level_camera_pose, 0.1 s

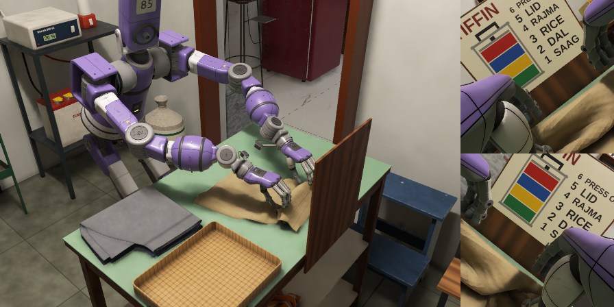R 142 899 1110, 41 88 -25, 76 -48 -44, 40, tips 15 19 125, 21 74 125, 4 75 125, -12 75 122. L 239 900 1221, 31 88 -37, -55 48 68, 40, tips 15 -19 124, 21 -74 125, 4 -74 125, -13 -75 121. Base. Camera 1766, -1 54 84, 100 2 0
R536725527541588475576452456040t500500500i500500500m500500500r500500500 L560725555531588463445548568040t500500500i500500500m500500500r500500500 B500500500

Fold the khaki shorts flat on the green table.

R532718530538590478577456454040i500501500 L556718558528590466443544570040t500501500m501500499r500501501
